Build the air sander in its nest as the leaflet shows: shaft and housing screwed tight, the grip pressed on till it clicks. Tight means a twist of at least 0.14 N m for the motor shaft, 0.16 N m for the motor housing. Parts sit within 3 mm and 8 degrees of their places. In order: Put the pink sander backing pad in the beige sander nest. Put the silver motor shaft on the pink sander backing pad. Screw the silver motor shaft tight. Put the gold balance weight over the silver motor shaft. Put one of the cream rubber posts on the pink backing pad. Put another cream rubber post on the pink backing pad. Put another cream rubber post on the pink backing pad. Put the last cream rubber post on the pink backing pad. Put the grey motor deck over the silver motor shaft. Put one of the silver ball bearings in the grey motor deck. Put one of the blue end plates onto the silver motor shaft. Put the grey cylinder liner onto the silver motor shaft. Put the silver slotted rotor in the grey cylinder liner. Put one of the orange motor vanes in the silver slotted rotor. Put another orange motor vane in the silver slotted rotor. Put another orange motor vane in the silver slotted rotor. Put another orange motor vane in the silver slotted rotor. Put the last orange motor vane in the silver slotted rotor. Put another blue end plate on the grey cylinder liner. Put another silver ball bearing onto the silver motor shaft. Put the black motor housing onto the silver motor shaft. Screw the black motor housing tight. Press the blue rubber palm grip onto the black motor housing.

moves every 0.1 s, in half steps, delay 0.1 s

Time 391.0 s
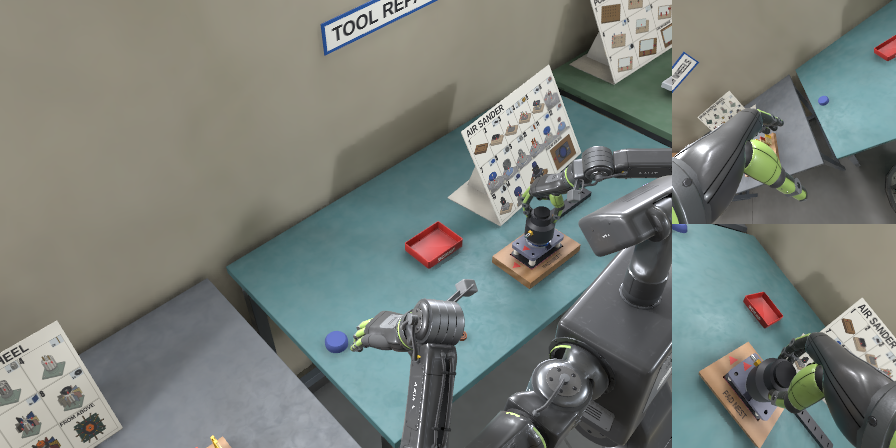C544 R602815568500600500415500553045t516516624i524576625m506577625r490543556l478542551e698763543 L501755429500600500572500431096t515512623i521394624m504394625r487393622l472396602e507756354

R503508499
R501508498t503529493i498485497
R500508500
R500510500
R501510498
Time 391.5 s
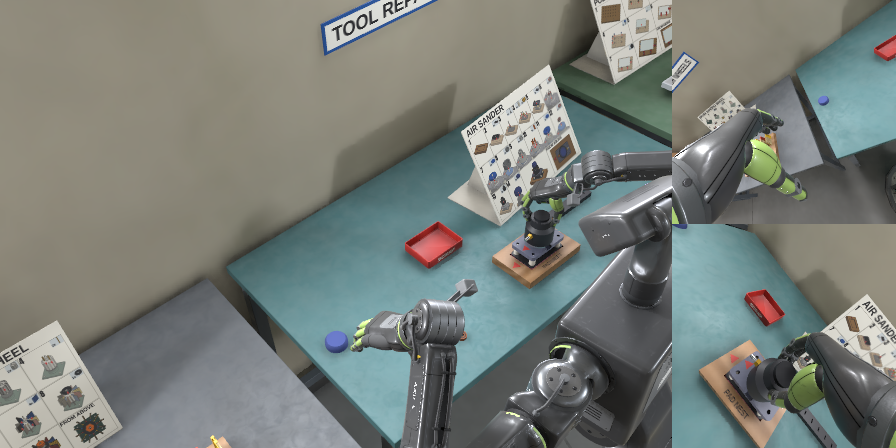C544 R602817568500600500415500553045t516516624i524576625m506577625r490543556l478542551e698763543 L501755429500600500572500431096t515512623i521394624m504394625r487393622l472396602e507756354

R501506498
R501498498
hold
hold
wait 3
R500498500500524500500
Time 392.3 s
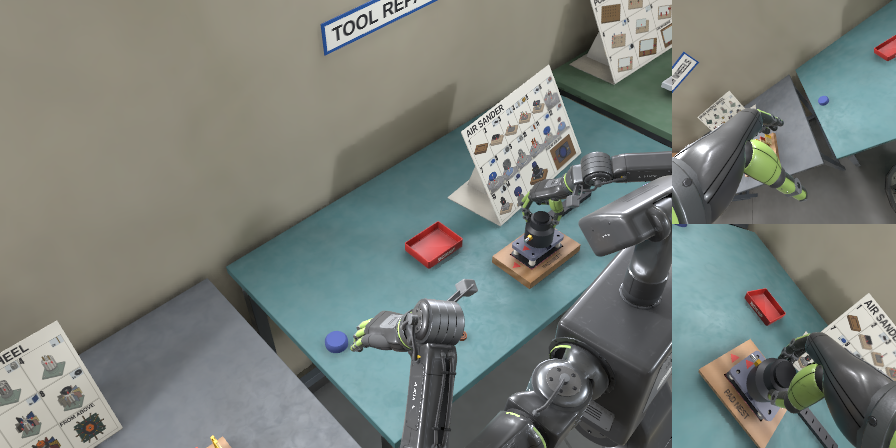C544 R602818568500600500415500553045t516516624i524576625m506577625r490543556l478542551e698763543 L501755429500600500572500431096t515512623i521394624m504394625r487393622l472396602e507756354

R500500500500550500500
R500500500500570500500t502527494i498486498m500487497
R503500499500584500500t502526494i498487498m500488497
R503500499502594501500e430472554
R500500500500600500500t502525495
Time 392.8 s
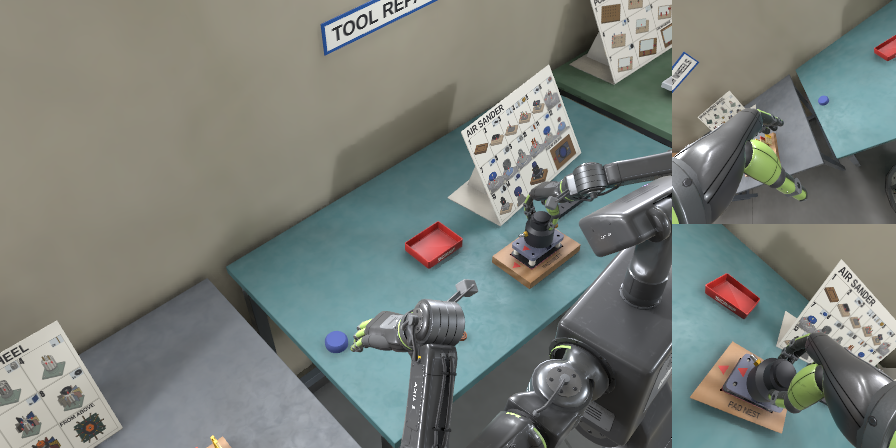C544 R602818568500600500457500590045t516516624i524576625m506577625r490543556l478542551e687758551 L501755429500600500572500431096t515512623i521394624m504394625r487393622l472396602e507756354

R500500500499602502500t501524495
R503500499500604500500e390466546
R503500499500604500500
R503498497498604499500e407480524
R503500497498604499500e418478515
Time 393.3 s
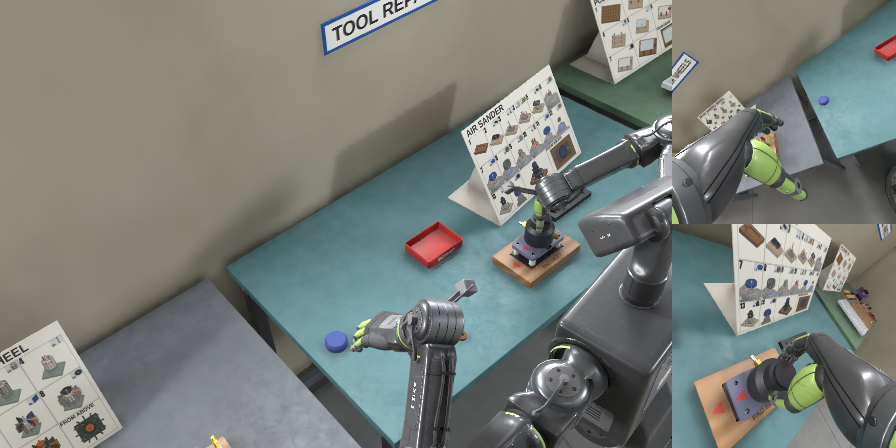C544 R602818569499600500541500591045t516516624i524576625m506577625r490543556l478542551e665752561 L501755429500600500572500431096t515512623i521394624m504394625r487393622l472396602e507756354

R503500497498602499500e425474507
R504498495500602500500e444480503
R504500495499604502500e460484500
R501500496499604502500
R501500496499602502500
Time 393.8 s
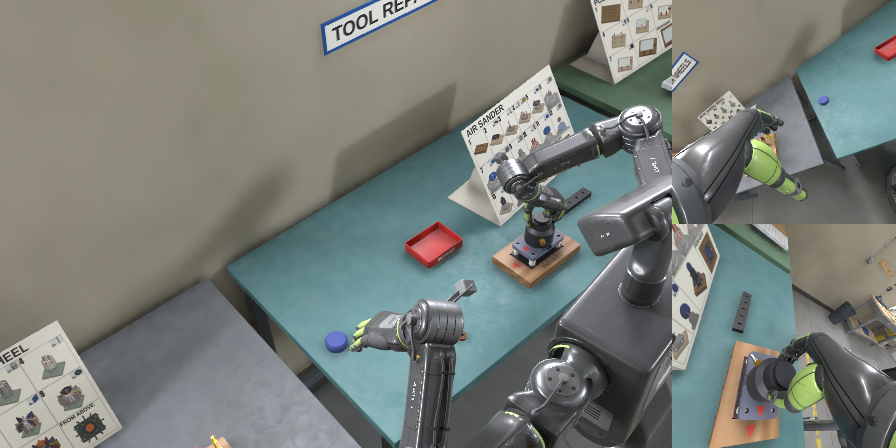C544 R602818569500600501600500508045t517516624i524576625m506577625r490543556l478542551e647747563 L501755429500600500572500431096t515512623i521394624m504394625r487393622l472396602e508756354

R502500494499602502500e501514503
R501500496499602502500
R501500496499602502500
R501500496499604504500e541510498
R499500496499604504500t499525495i499488498m500490497
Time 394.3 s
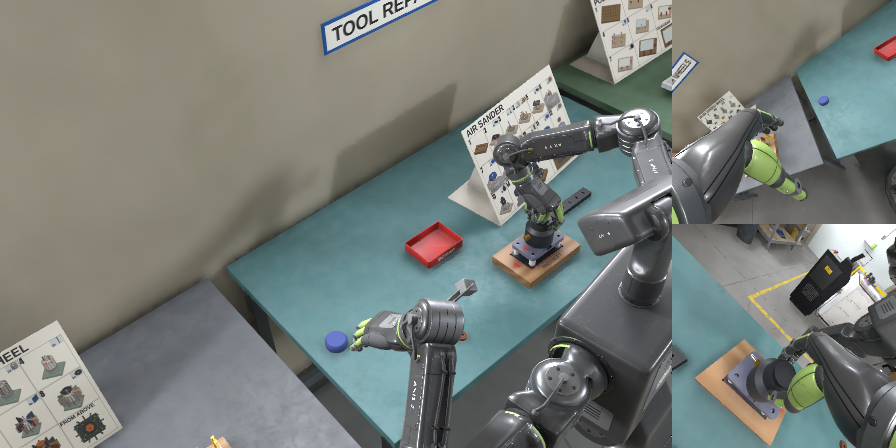C544 R602818568501600501571500429045t517516624i524576625m506576625r490543556l478542551e649750563 L501755429500600500572500431096t515512623i521394624m504394625r487393622l472396602e508756354

R499500496499602502500
R499500496501602503500
R499500496501604503500
R499500496501604503500
R499500497501602503500
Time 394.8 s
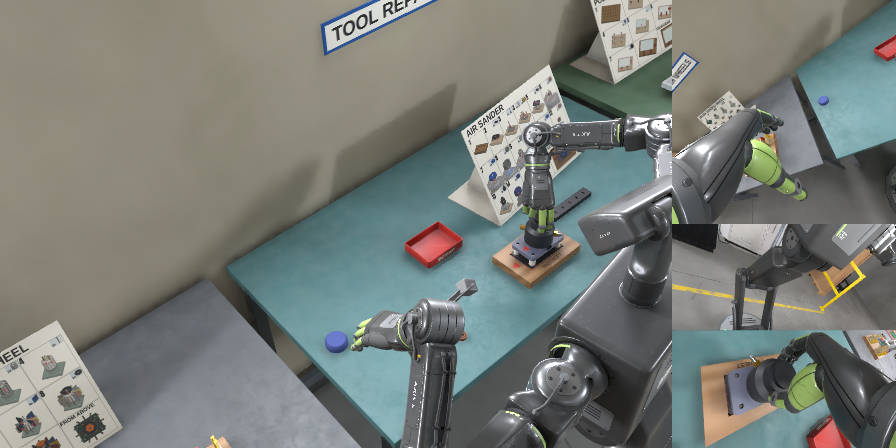C544 R602818568501600500482500402045t515515625i524575625m507576625r490543556l478542551e666753561 L501755429500600500572500431096t515512623i521394624m504394625r487393622l472396602e508756354

R499500497501602503500
R499500497501604503500
R500500500501600503500
R500500500501594503500
R500500500504584501500t504526494i498490498
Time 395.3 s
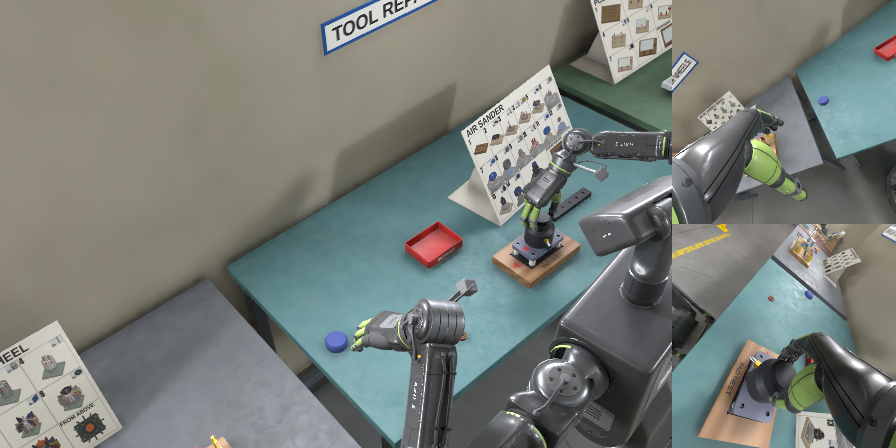C544 R602818568501600499406501466045t514515624i524575625m507576625r490543556l478542551e691760548 L501755429500600500572500431096t515512623i521394624m504394625r487393622l472396602e507756354

R500500500504572501500
R500500500501550503500
R500500500501524503500
hold
hold
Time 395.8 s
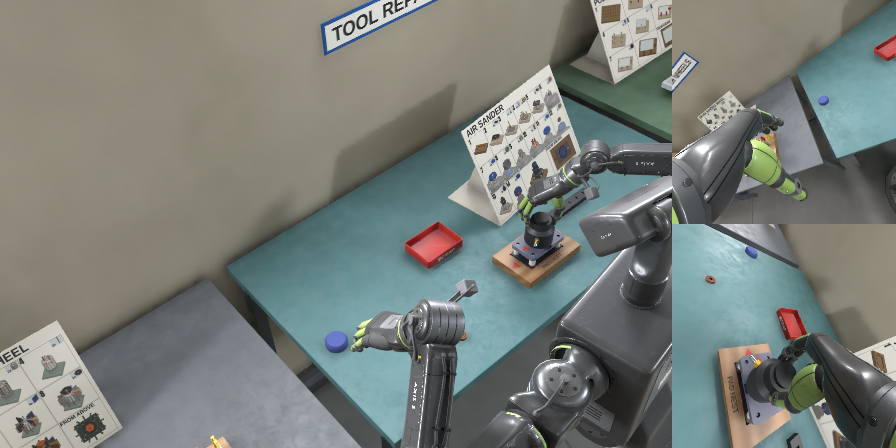C544 R602818568500600500401500512045t515516624i524576625m506577625r490543556l478542551e697762544 L501755429500600500572500431096t515512623i521394624m504394625r487393622l472396602e507756354

R500498500500500500500
hold
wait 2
Rt503524495i498488498
hold
hold
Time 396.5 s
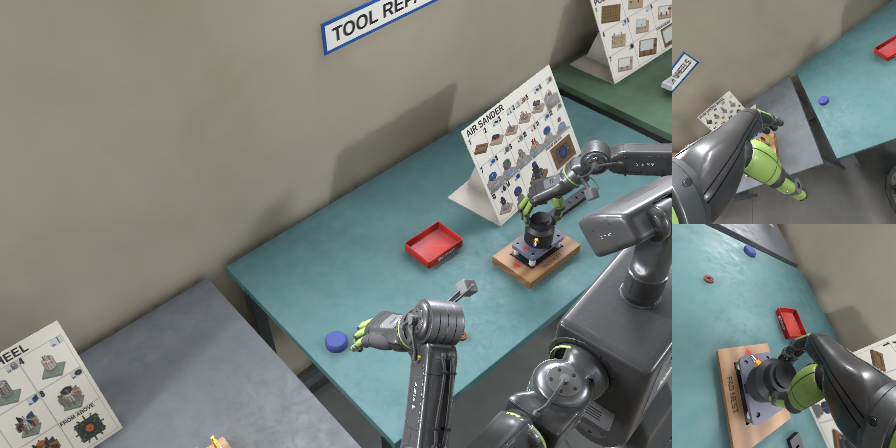C544 R602818568500600499401500512045t516516624i523576625m506577625r490543556l478542551e697762544 L501755429500600500572500431096t515512623i521394624m504394625r487393622l472396602e507756354

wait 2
R501500498t501513498i499494499m500494499
Rt499500500i500499500m500499500
R501500498501500498500t500498500i500502500m500502500
R503500499501496498500t500496500i500504500m500504500
R503500499501476498500t500492500i500509500m500509500r500499502l500499501
R503498499500452500500t500494500m500508500r500497503l501498505
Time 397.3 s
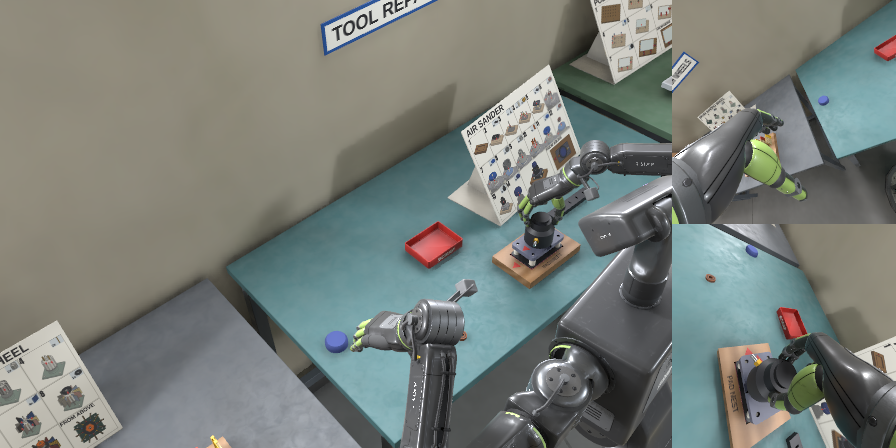C544 R602819568501600500400501505055t515511624i523581625m506582625r490542556l478542551e696762544 L501755429500600500572500431096t515512623i521394624m504394625r487393622l472396602e507756354

R500498500500430500500t500497500m500504500r500498506l500499503
R500498500500414500500i500501500r500499504l501498505
R498498499500404500500l500499504
R498498499500396500500t500501500r500500502
R498498499501392498500r500500502l500500502e409478548
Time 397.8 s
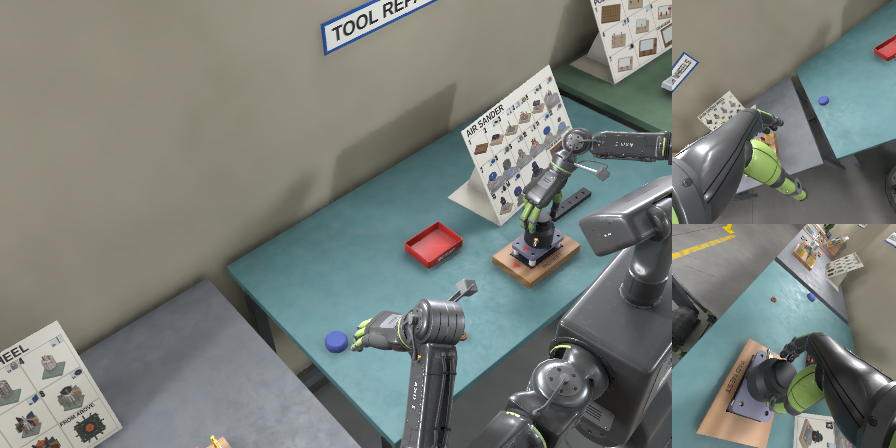C544 R602819568500600500427500431063t515508624i523585625m506586625r490540562l478539558e682758554 L501755429500600500572500431096t515512623i521394624m504394625r487393622l472396602e507756354

R501498498501392498500r500500502
R501498498501390498500r500500502l501500501
R501498498499390497500r500500502
R501498498501390498500r500500502e417486519
R503498499501390498500
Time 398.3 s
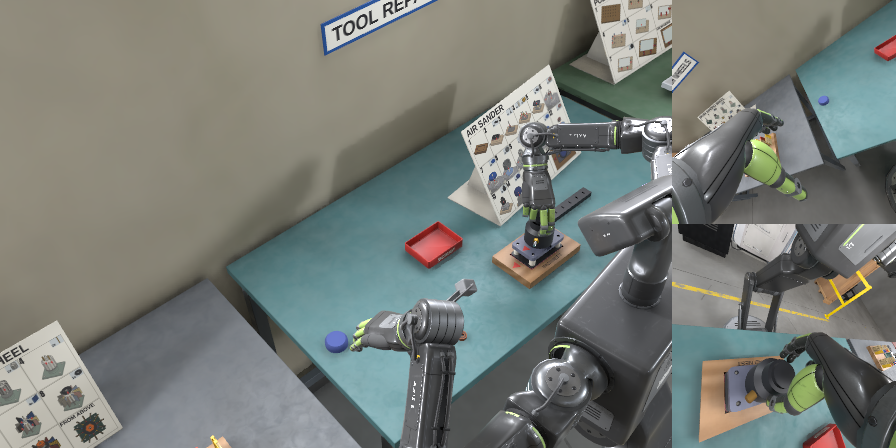C544 R602818568500600500510500401062t515508624i523585625m506586625r490540565l479539559e663755562 L501755429500600500572500431096t515512623i521394624m504394625r487393622l472396602e507756354

R502498501501392498500
R502500501501392498500
R503500499503390499500e458472500
R503498499503390499500
R502496501501392498500e484472497
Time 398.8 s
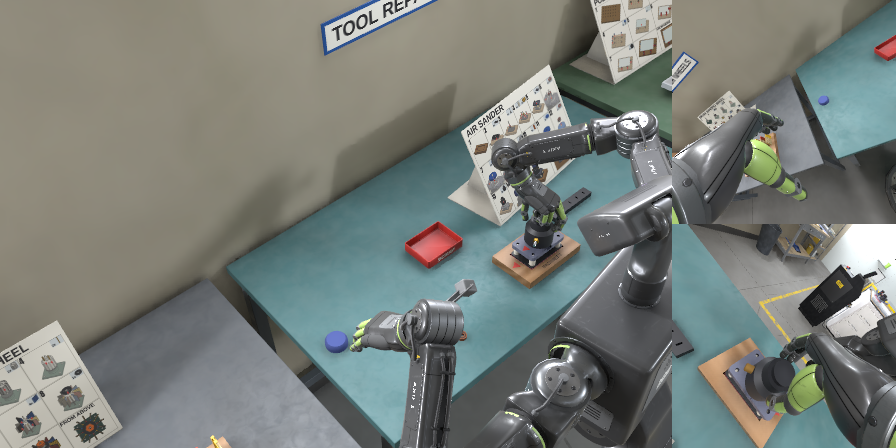C544 R602819568500600500594500467062t515508624i523585625m506586625r490540566l479539559e646749564 L501755429500600500572500431096t515512623i521394624m504394625r487393622l472396602e507756354

R502498501501392498500
R502498501500392500500
R503498499500392500500
R503498499500392500500e543488494
R503500499501392498500
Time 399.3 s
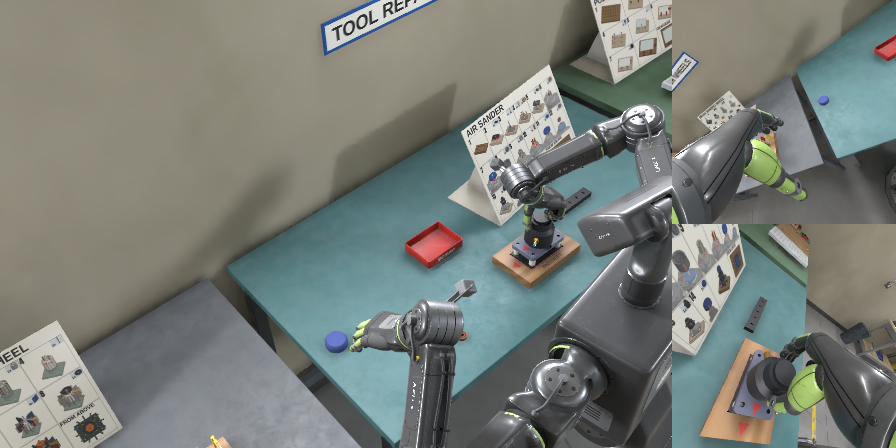C544 R602819568500600500577500563062t515508624i523585625m506586625r490540566l479539559e652746562 L501755429500600500572500431096t515512623i521394624m504394625r487393622l472396602e508756354

R503498499501392498500
R503498499500392500500
R502500501500392500500e621550469
R504500501500392500500
R506498502500406500500
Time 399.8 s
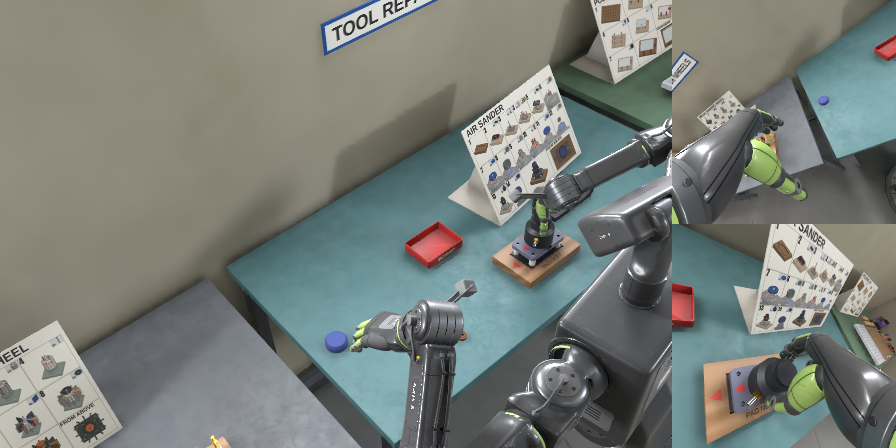C544 R602819568501600500486500599062t515508624i523585625m506586625r490540566l479539559e679754555 L501755429500600500572500431096t515512623i521394624m504394625r487393622l472396602e507756354

R504496501500424500500
R502498501500452500500
R500500500499480502500
hold
hold
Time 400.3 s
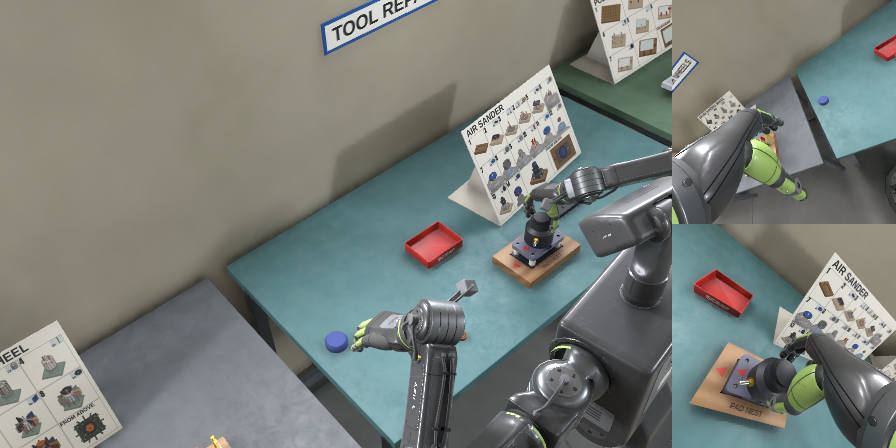C544 R602818568501600500450500586062t515508624i523585625m506586625r490540566l479539559e691759549 L501755429500600500572500431096t515512623i521394624m504394625r487393622l472396602e507756354

R502498501
hold
Rt500505500i500495500m500495500
hold
Rt500505500i500495500m500495500
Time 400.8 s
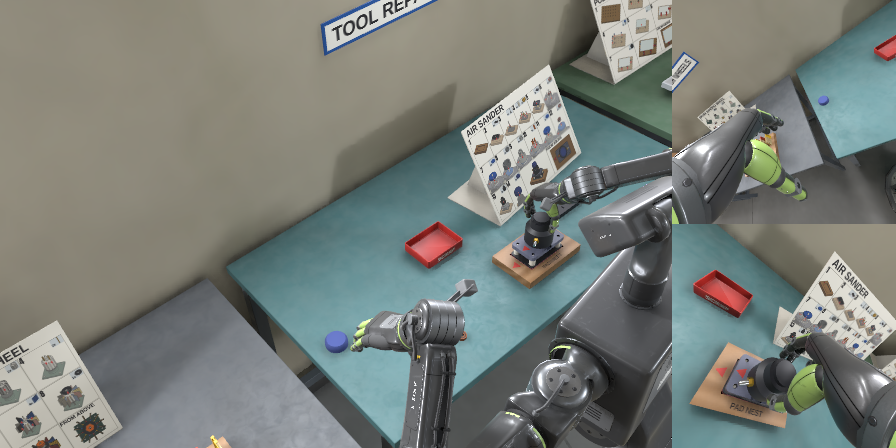C544 R602818568500600500450500587055t515512624i523582625m506582625r490540566l479539559e691759548 L501755429500600500572500431096t515512623i521394624m504394625r487393622l472396602e507756354

Rt500504500i500495500m500495500
Rt499504500i500495500m500495500
Rt499504500i500499500m500498500
R501500498500506500500t500501500i500499500
R501500498500528500500t501509499i500495499m500495499r500500499l500500499
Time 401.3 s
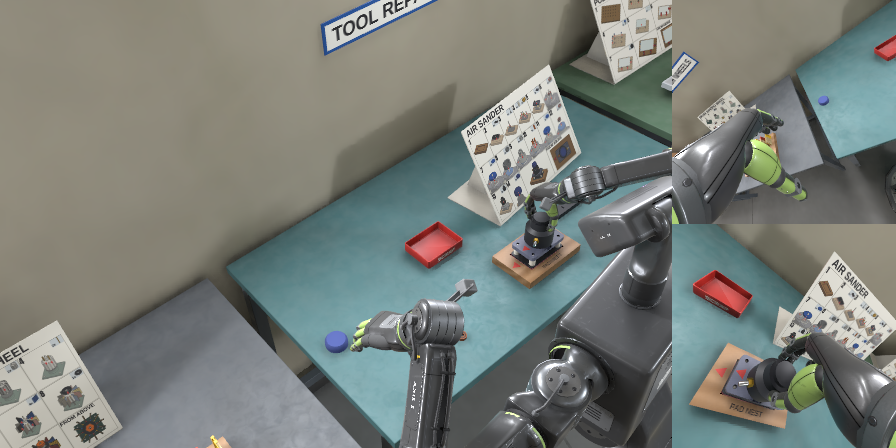C544 R602819568500600500452500588049t515515624i524579626m506579626r490540566l479539559e690759549 L501755429500600500572500431096t515512623i521394624m504394625r487393622l472396602e507756354

R501500498500554500500t502518497i499490499m500491498r500500497l500500497
R501500498500582500500t502523496i499488498m500488497
R501500498500600500500t502521496r500500497
R501500498500608500500t502523496i498486498m500487497r500500497l501501498e378466544
R501500498500610500500t502522495l501501498
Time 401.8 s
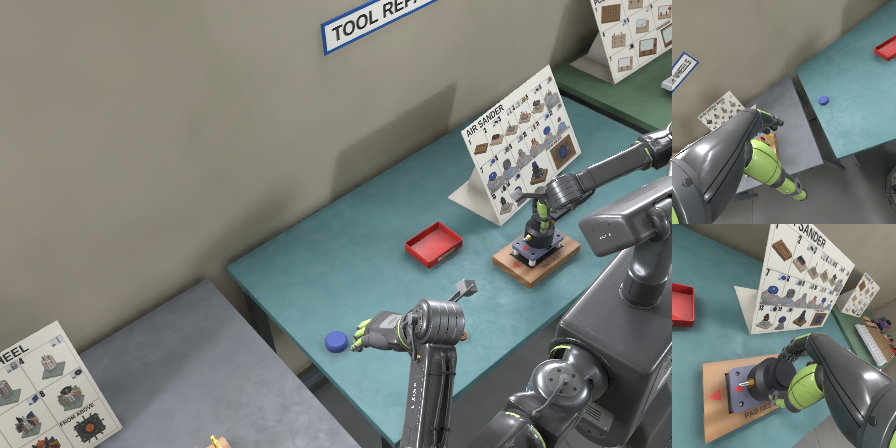C544 R602819568500600500515500599045t515517624i524578625m506578625r490540562l479539556e674753558 L501755429500600500572500431096t515512623i521394624m504394625r487393622l472396602e507756354

R501500498500610500500r500500497l501501498
R501500498500608500500r500500497l500500498e417484513
R501500496500608500500e424472505
R501500496500610500500r500501498l500500498e446480502
R501500498498610499500
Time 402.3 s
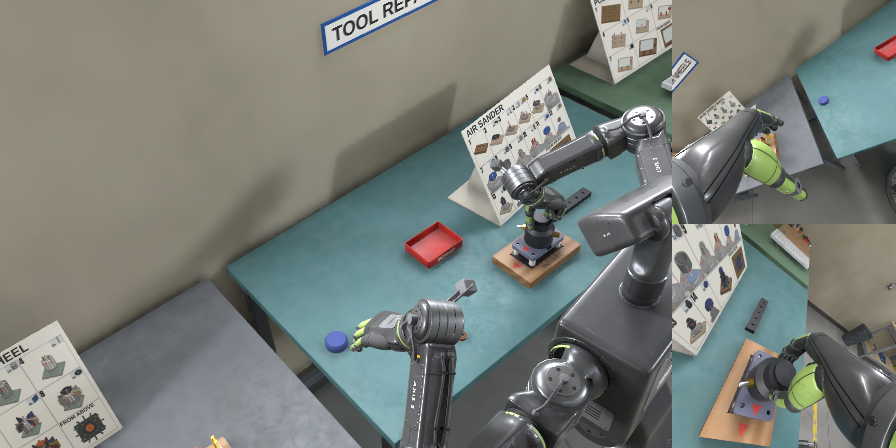C544 R602819568500600501596499528045t516517624i524578626m506578625r490540558l479540553e648747563 L501755429500600500572500431096t515512623i521394624m504394625r487393622l472396602e508756354

R501500498497610501500
R501500496499608502500r499501499l500501499e499512502
R501500496501608503500
R501500496501608503500
R501500496499608502500t500523495r500501499
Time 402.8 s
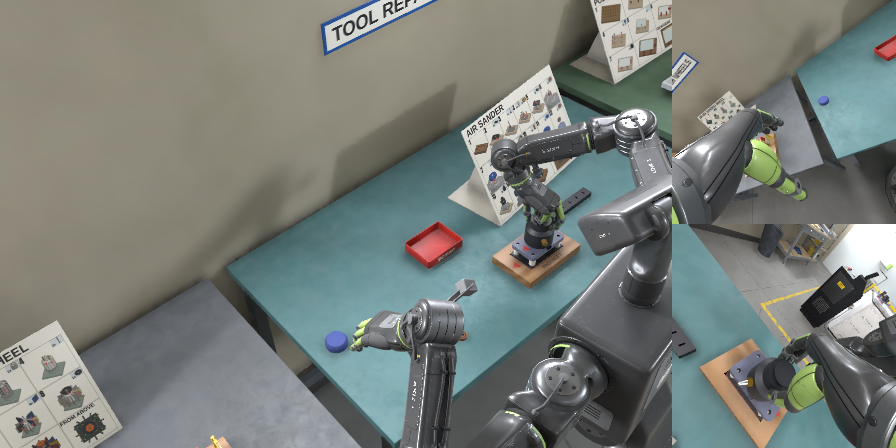C544 R602819568501600501574500433045t517516624i524577626m507576625r490541557l478541551e648750564 L501755429500600500572500431096t515512623i521394624m504394625r487393622l472396602e508756354

R501500498499610502500
R501500498501610503500
R501500496501608503500
R503500497501608503500
R501500498501610503500
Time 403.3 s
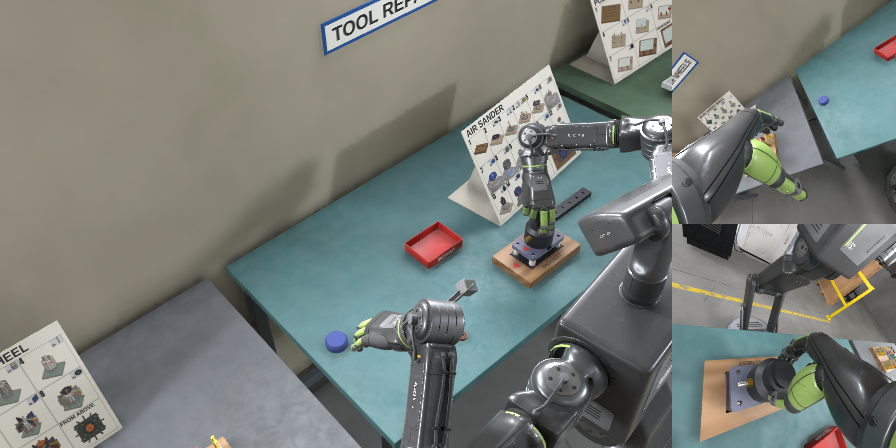C544 R602819568501600500482500402045t516515624i524576625m506576625r490542556l478542551e666754561 L501755429500600500572500431096t515512623i521394624m504394625r487393622l472396602e508756354

R501500498501610503500
R503502499501608503500
R503502499502606501500
R503502499502602501500
R503502499504594501500
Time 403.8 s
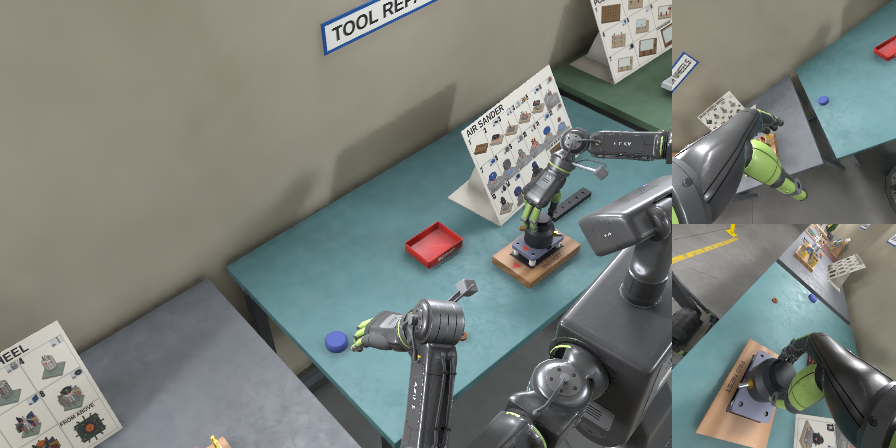C544 R602819568501600499407501462045t514516624i524576625m506576625r490542556l478541551e689759550 L501755429500600500572500431096t515512623i521394624m504394625r487393622l472396602e508756354

R503502499504582501500
R503500499502568501500
R501500498502544501500
R501500498502518501500t504525495i499489498m500489497r500501499
hold
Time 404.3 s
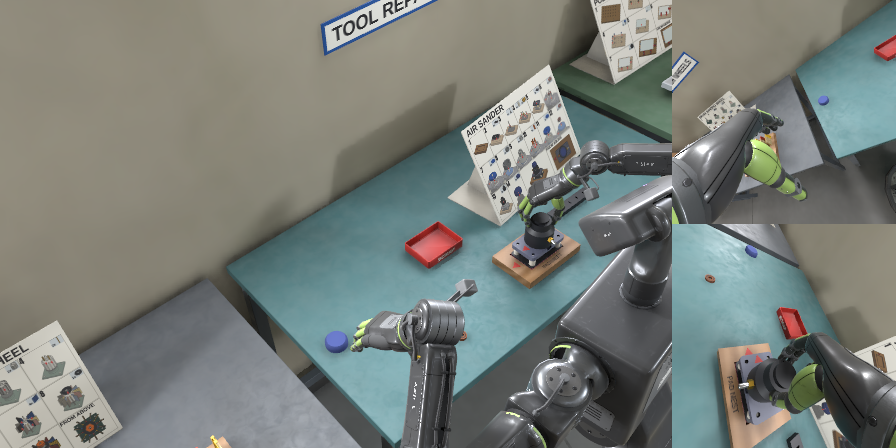C544 R602819568500600500401500513045t514516624i524576625m506576625r490542556l478542551e697762544 L501755429500600500572500431096t515512623i521394624m504394625r487393622l472396602e507756354

hold
R501500498501500498500t503516498i499493499m500493499
Rt500504500i500498500m500498500
R503500499t500498500i500501500m500501500
R503500499500496500500t500497500i500504500m500504500
R503500499500476500500t500494500i500507500m500506500r500499501l500500501
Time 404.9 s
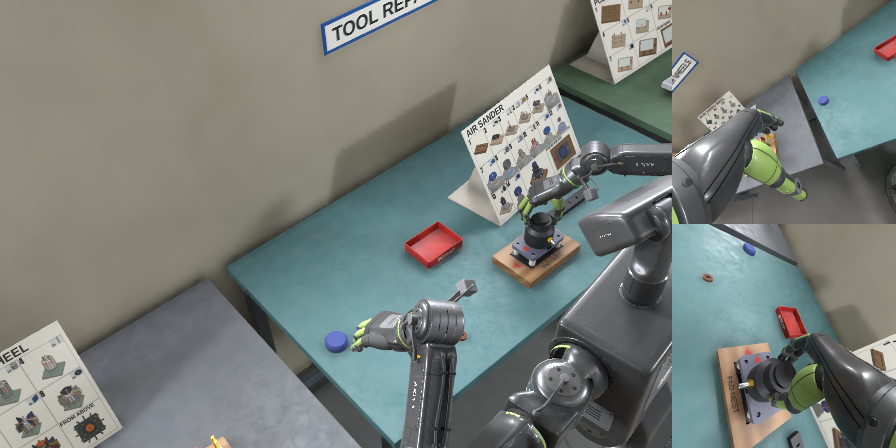C544 R602819568500600500401500512050t514514624i524578626m506579625r490543556l478542551e697762544 L501755429500600500572500431096t515512623i521394624m504394625r487393622l472396602e508756354

R503498499501450498500t501493500i499509500m500509500r500500503
R500498500501428498500t501496500i499505500r500499504l501498505
R500498500500416500500m500502500r500498507l500499503
R500498500500406500500l501497504
R498498499500396500500r500501503l501498503
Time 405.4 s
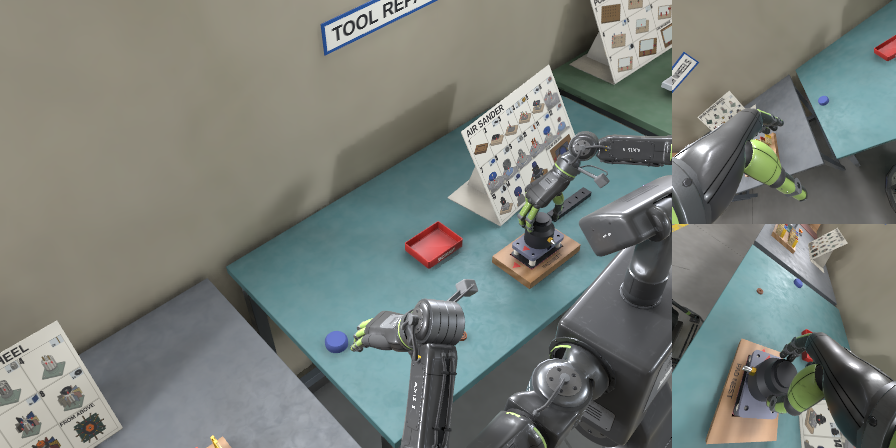C544 R602819568501600500410501456063t515508624i523586626m506586626r490541562l478540555e690760549 L501755429500600500572500431096t515512623i521394624m504394625r487393622l472396602e508756354

R498498499500392500500r500500502e411480547
R500498500498392499500r500500502
R500496500501390498500l500501501
R501498498501390498500
R501498498501390498500l500501501
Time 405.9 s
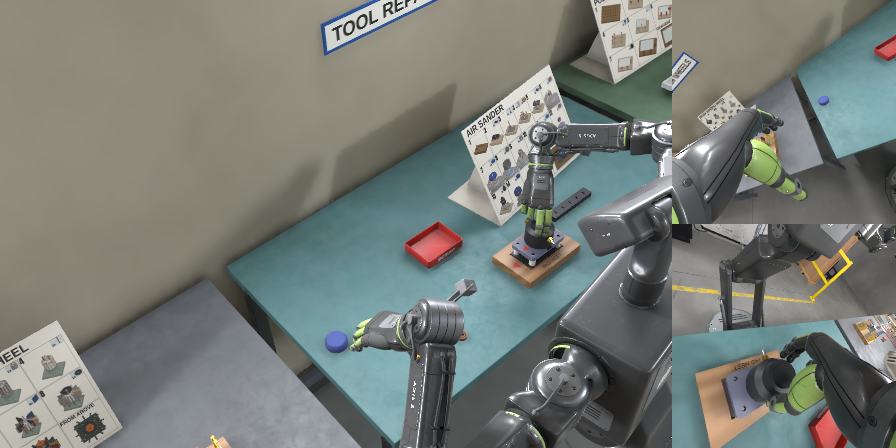C544 R602819568500600500489500401062t515508624i523586626m506586626r490541565l479538558e668756560 L501755429500600500572500431096t515512623i521394624m504394625r487393622l472396602e507756354

R503498499501390498500
R503500499501392498500l500500501e435488509
R503498499503392499500e446472504
R502498501503390499500e458464500
R500498500501390498500e467460497
